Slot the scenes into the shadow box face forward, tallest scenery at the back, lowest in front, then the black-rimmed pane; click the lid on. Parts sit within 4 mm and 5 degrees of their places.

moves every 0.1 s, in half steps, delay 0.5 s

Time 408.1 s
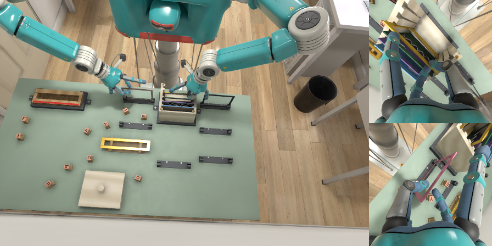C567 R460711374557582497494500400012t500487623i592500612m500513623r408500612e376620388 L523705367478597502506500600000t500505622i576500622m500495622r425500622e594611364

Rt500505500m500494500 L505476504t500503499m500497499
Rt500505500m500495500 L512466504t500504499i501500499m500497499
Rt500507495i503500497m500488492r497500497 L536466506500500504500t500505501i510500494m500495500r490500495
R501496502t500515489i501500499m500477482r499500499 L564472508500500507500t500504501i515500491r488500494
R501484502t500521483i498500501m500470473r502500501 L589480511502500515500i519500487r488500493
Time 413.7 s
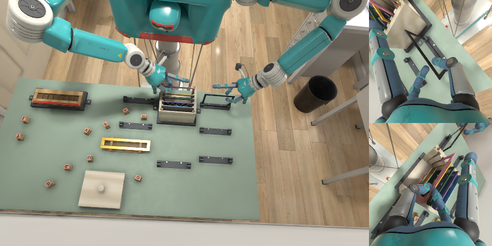C567 R503702371562578494494497400000t500495622i581500620m500505622r419500620e411618369 L566711370442582502504500600012t500513623i596500609m500487623r403500608e639620403

hold
hold
Re489522502
R500498500e472548503
Re463566509
Re465574512
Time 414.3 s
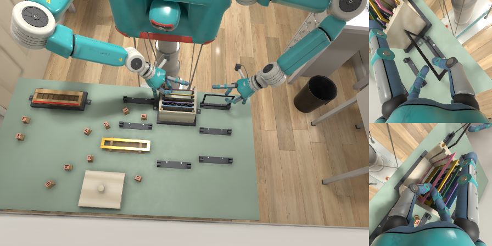C567 R503706371562578494494497400000t500495622i581500620m500505622r419500620e411624368 L566712370442582502504500600012t500513623i596500609m500487623r403500608e638620402

R501498502e469574514
R501496502e474578519
Re479582523
R500498500499500498500e484582527
R501498502e490584530
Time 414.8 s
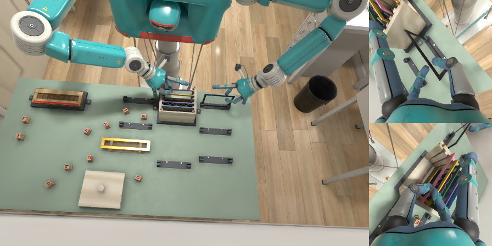C567 R503706371562578494494497400000t500495622i581500620m500505622r419500620e404637370 L565712370442582502504501600012t500513623i596500609m500487623r403500608e638620402

R501496502e497586533
Re503586536
Re510584539
Re516582544
Re524582546
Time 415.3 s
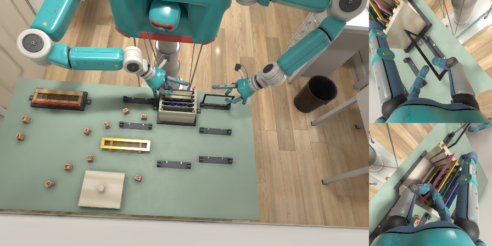C567 R503706371562578494494496400000t500495622i581500620m500505622r419500620e399659376 L566712370442582502504501600012t500513623i596500609m500487623r403500608e638620402

Rt500512492i502500499m500481487r498500499e525568541 Lt500495500m500504500
Rt500502499i501500500m500496498r499500500 L499496503502500499500
R501494502t500499500m500501500 L499492503t500495500m500505500
R500490504t500498500m500502500 Lt500495500m500505500
R500484504t500497499i499500500m500503499r501500500 Lt500495500m500505500
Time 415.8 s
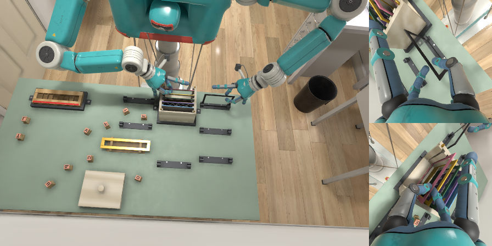C567 R503706371562578494494497400000t500495622i581500620m500505622r419500620e400677384 L566712370442582502504501600012t500513623i596500609m500487623r403500608e638620402

R498472501t500495499i502500499m500505499r498500499 Lm500505500
R491464489t500495500i509500494m500506500r491500494 Lt500494496m500510494r501500501
R476464465i510500493r490500493 Lt500487490i498500502m500521484r504500503
R463470443i509500493r494500495 L500492500t500480484i495500504m500529474r505500504
R452478426498504501500i507500495r496500497 L500476500t500480484i493500506m500528476r505500504
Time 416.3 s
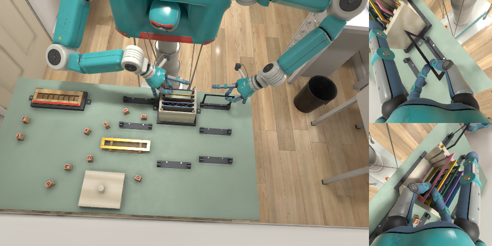C567 R503705372562578494494497400001t500492623i582500620m500507623r418500620e403685389 L565711370443582503504500600001t500506623i596500609m500492623r403500608e638620402

R446488416495506503500i506500495r496500497 L499458503t500480485r505500504
R444494413494510506500i505500495 L499442503i495500504r505500504
R442498414494512506500r497500497 L495426503i495500503r506500504
R443500415492516510500i502500498r496500497 L488410503r506500504
R442504414490520511500 L477402505i498500501r506500504
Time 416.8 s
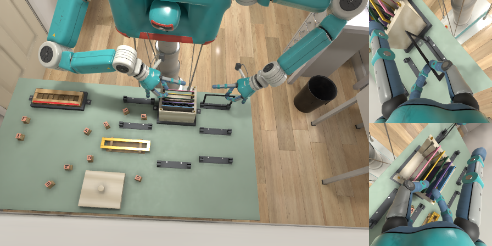C567 R496697360561579493493496400013t500487623i591500613m500513623r412500615e398678386 L566709370443582503504500600000t500504622i592500613m500495622r408500612e639619404

R445506414488522512500r494500495 L460402508i495500503r506500503
R445508414487524513500r497500497 L444410511501500502500i494500503r505500503
R445510414485526514500r497500497 L424426514e480470468
R443514415486526516500r499500499 L410446514i496500502m500527477r504500502e467468443
R443514415486526516500 L399470515499500503500i496500502r503500501e453468423
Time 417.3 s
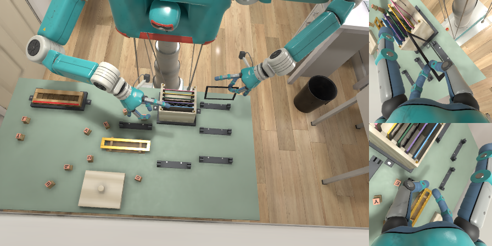C567 R482697338555582482483490402013t500487623i595500609m500513623r408500612e394673385 L564691370443582502504500600000t500504622i585500617m500495622r415500617e640613411

R445516414487526513500 L397496516
R447518415488524512500 L406520516r502500501
R446522416490520511500 L423534512
R447524418489516509500 L449538508
R448528419491514508500 L473534505
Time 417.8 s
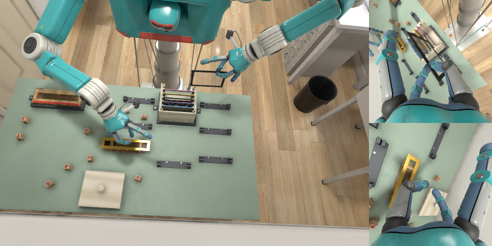C567 R464701311536584459462473412013t500487623i596500609m500513623r404500609e394668382 L541672373442582503504500600000t500504622i578500621m500495622r423500621e633604402

R452530426494510506500 L489524505
R459532438496508505500 L498514504
R471530457 L501506502
R480524475498502501500 L501502502
R490516487
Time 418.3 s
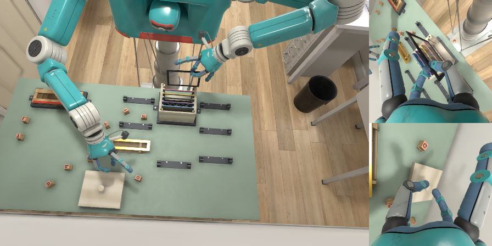C567 R449708287520582447450462423013t500487623i596500609m500513623r404500609e401666378 L523680376441581503505500600000t500504622i576500622m500495622r424500622e617602382

R497510495
R497504499
R498500501
R499500503
hold
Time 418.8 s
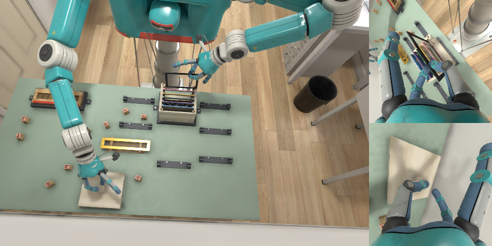C567 R441715276516582445448459425013t500487623i596500609m500513623r404500609e409665374 L523683376441581503504500600000t500504622i576500622m500495622r424500622e616603381

hold
hold
hold
L491496505
L484494508
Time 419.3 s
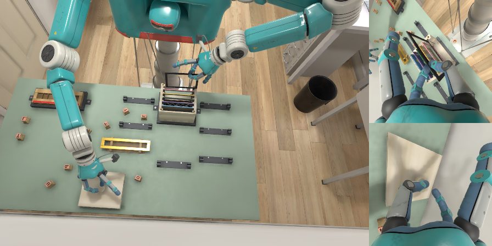C567 R441717276516582444448459425013t500487623i596500609m500513623r404500609e410665374 L523683376441581503504500600000t500504622i576500622m500495622r424500622e616603381

L485496507e482490490
L495500503
L500504500
L501508502
L497506502
L492506503
L497508502
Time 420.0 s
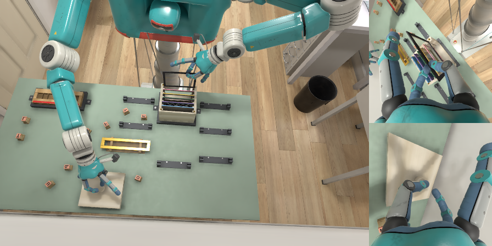C567 R441717276516582444448459425013t500487623i596500609m500513623r404500609e410665374 L520683377441581503504500600000t500504622i576500622m500495622r424500622e614602379

L501510502498500501500
L506510501499500503500
L507508503500500504500
hold
L501498502
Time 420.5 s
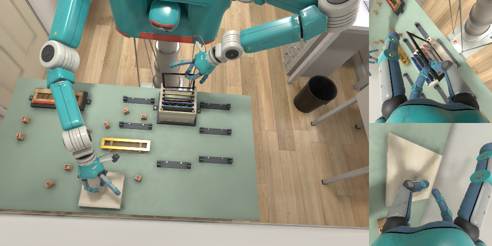C567 R441717276516582444448459425013t500487623i596500609m500513623r404500609e410665374 L519685377441581503504500600000t500504622i576500622m500495622r424500622e612604377

hold
hold
hold
hold
Rt500497502i499500501m500503502r501500501
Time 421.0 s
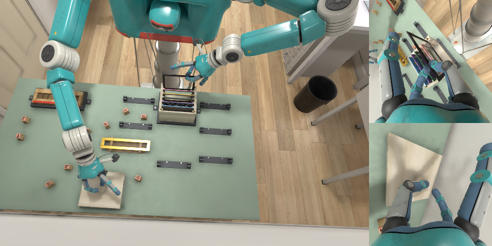C567 R441717276516582444448459425013t500487623i596500609m500513623r404500609e410665374 L521688377440580503504500600000t500504622i576500622m500495622r424500622e614606377

Rt500483506i494500505m500517505r506500505
Rt500465505i486500510m500538505r515500510
Rt500456502i480500513m500551500r520500513
Rt500460496i482500510m500544495r518500510
Rt500473495
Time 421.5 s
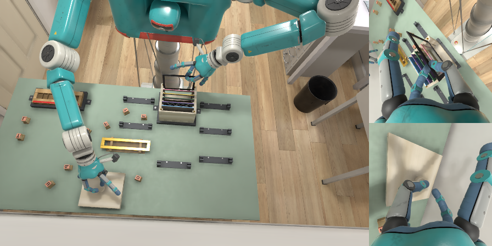C567 R441717276516582444448459425013t500487623i596500609m500513623r404500609e410665374 L520687376440580503504500600000t500504622i576500622m500495622r424500622e614606377

Rt500484495
hold
Lt500481485
Rt500501500
Rt500502500i497500501m500496501r501500500
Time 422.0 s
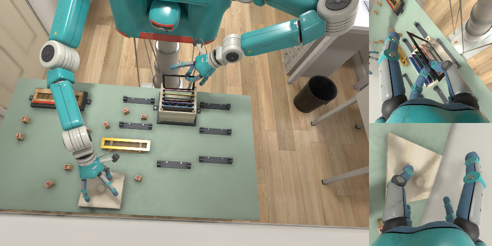C567 R441717276516582444448459425114t500437627i576500622m500565626r424500622e410665374 L520687376440580503504500600000t500504622i576500622m500495622r424500622e614606377

Rt500518505i486500504m500486504r514500504
Rt500521506
Rt500521505i486500503m500486503r514500503
Rt500518502i486500502m500486502r514500502
Rt500513501i486500502m500486502r514500502
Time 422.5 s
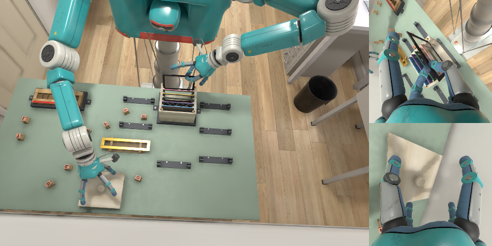C567 R441717276516582444448459425126t500427623i573500623m500572623r427500623e410665374 L520687376440580503504500600000t500504622i576500622m500495622r424500622e614606377

Rt500510500i486500501m500486501r514500501
Rt500507499i486500500m500486500r514500500
Rt500506498i486500499m500487499r514500499
Rt500507498i488500499m500489499r512500499
Rt500508497i490500499m500492499r509500499
